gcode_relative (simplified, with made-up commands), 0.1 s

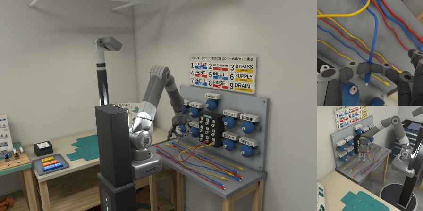R 549 210 139, 12 -1 -99, -57 82 -8, 0, tips 0 -12 157, 30 95 176, 0 7 160, -30 94 176. Base. Camera -611 -1155 810, 56 80 -23, 81 -58 -4

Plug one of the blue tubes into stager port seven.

G91 G1 X2.9 Y-11.0 Z0.9 A-0.8 B-1.1 C-3.9 S0.0
